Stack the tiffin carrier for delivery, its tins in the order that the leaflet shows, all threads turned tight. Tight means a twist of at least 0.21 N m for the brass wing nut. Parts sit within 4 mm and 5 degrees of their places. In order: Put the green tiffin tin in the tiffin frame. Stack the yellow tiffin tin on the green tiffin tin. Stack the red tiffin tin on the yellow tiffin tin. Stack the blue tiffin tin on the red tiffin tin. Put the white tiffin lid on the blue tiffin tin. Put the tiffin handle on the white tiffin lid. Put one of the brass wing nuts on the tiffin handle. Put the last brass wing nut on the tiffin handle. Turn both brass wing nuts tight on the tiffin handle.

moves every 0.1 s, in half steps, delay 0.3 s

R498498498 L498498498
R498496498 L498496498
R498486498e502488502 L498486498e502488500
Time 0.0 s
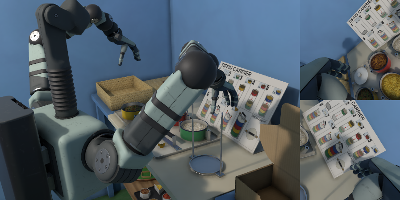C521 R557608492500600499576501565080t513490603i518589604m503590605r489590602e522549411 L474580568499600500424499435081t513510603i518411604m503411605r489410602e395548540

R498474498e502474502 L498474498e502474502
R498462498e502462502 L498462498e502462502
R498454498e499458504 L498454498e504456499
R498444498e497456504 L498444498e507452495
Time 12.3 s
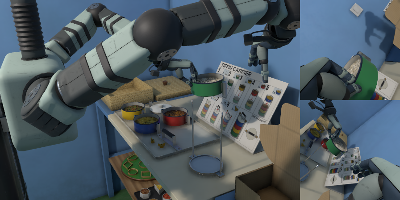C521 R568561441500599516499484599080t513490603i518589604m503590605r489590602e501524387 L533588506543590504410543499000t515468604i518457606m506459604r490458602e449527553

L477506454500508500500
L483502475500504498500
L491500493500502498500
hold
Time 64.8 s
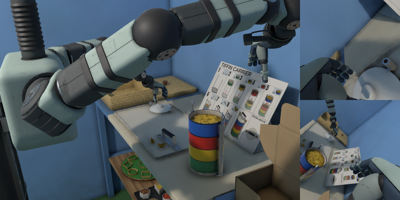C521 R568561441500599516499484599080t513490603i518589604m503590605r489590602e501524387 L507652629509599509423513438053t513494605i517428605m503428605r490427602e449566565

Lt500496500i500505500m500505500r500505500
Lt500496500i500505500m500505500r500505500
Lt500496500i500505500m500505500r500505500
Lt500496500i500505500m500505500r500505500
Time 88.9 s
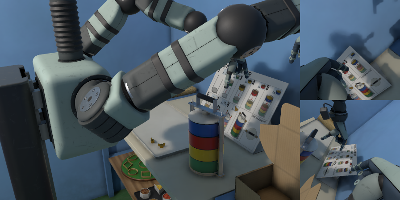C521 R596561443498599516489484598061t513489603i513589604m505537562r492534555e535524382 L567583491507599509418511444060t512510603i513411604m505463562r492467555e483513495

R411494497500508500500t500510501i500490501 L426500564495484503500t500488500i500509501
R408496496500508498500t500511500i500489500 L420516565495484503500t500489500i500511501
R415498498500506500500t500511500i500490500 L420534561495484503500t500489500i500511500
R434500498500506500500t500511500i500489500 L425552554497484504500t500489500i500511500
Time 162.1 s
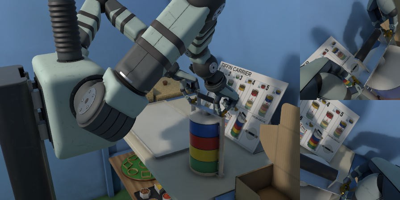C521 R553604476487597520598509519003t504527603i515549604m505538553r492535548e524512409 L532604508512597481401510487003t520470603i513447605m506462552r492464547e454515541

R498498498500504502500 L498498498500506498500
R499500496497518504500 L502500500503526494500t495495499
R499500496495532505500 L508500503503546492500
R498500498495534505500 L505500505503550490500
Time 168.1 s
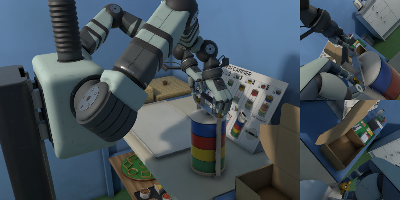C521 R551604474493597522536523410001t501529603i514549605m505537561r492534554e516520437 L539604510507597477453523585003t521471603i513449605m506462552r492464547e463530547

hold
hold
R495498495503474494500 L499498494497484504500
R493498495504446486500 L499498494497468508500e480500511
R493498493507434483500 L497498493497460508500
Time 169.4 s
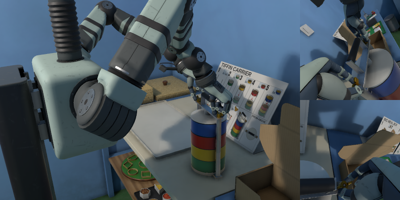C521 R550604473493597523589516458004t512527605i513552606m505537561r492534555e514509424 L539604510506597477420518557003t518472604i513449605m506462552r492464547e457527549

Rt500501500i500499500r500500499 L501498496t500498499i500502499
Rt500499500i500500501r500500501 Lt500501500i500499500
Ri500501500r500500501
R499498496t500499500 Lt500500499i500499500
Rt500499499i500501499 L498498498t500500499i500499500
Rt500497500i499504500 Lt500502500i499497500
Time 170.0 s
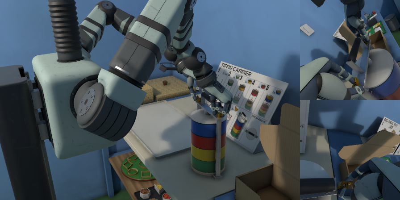C521 R550604473493597523589516457006t512526605i513553606m505537561r492534554e514509424 L539604509506597477420519556006t518474605i513448605m506462552r492464547e457527549

Rt500495500i499507500 Lt499505500i500495500m500501502r500501502
Rt501495500m500500501 Lt497505500i500495500m500501503r500501504
Rt501497500r500500501 Lt496503500m500501507r500502505
Ri500500499 Lm499500507r500501505
Ri500498500m500500501 Lt498500500r500501504
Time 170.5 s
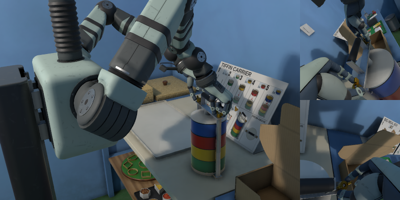C521 R550604473493597523589516457012t511523605i512557606m505537561r492534555e514509424 L539604509506597477419518556010t517477604i513445605m506463553r492465548e457527549

Lm500500504r500500503
R499496496i500499500 L498496498t499500500m500500502
R499490496 L499490496
R498472498 L499472496
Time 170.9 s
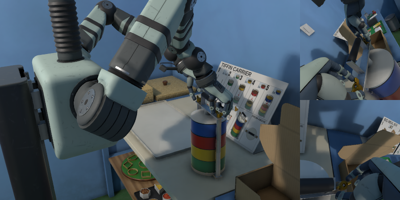C521 R550604473493597523589516457014t512521605i512559605m505537562r492534556e513509424 L539604509506597477419518556014t514479604i513442605m505463560r492466554e457527549

R497454495 L496452497
R493440481 L487438508
R489434464 L473432518
R485436449 L461436529
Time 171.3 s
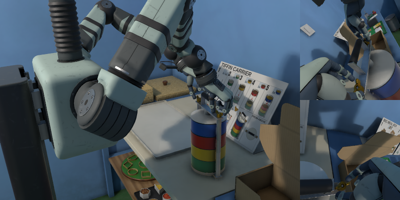C521 R550600473493597523589516457014t512520605i512558605m505537562r492534556e511507422 L539600510506597477419518556014t513479604i513442605m505464562r492466555e455524548

R484444443 L457444534
R487456450 L461456531
R489470462 L472468524
R495484477 L486482512
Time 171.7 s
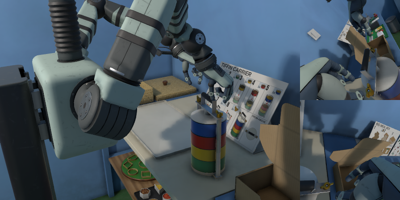C521 R548587465493597523589516457014t512520605i512558605m505537562r492534556e506499410 L533586515506597477419519556014t513479604i513442605m505464562r492466555e443520549

hold
hold
hold
hold
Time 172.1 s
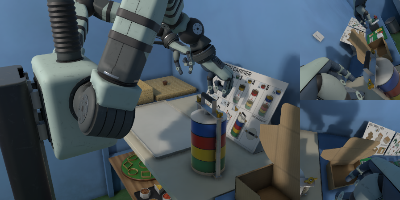C521 R546581459493597523589516457014t512520605i512558605m505537562r492534556e504497404 L528581519506597477419519556014t513479604i513442605m505464562r492466555e438519549

hold
hold
R501500496
hold
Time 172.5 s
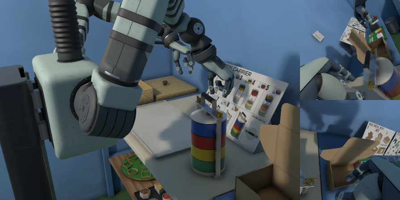C521 R547581459493597523589516457014t512520605i512558605m505537562r492534556e504497404 L528581519506597477419518556014t513479604i513442605m505464562r492466555e438519549

hold
L499498496
hold
hold
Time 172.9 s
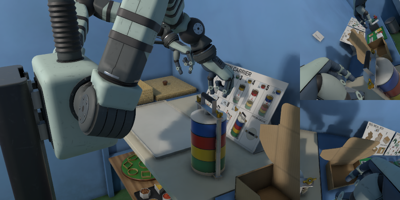C521 R547581459493597523589516457014t512520605i512558605m505537562r492534556e504497404 L528581519506597477419518556014t513479604i513442605m505464562r492466555e438519549

hold
hold
hold
hold
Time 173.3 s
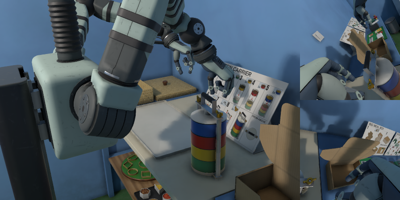C521 R547581459493597523589516457014t512520605i512558605m505537562r492534556e504497404 L528581519506597477419518556014t513479604i513442605m505464562r492466555e438519549

hold
hold
hold
hold
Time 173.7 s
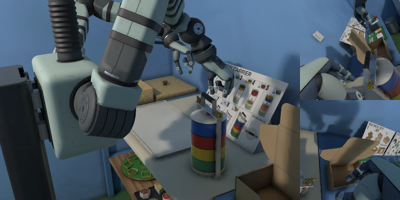C521 R547581459493597523589516457014t512520605i512558605m505537562r492534556e504497404 L528581519506597477419518556014t513479604i513442605m505464562r492466555e438519549

done
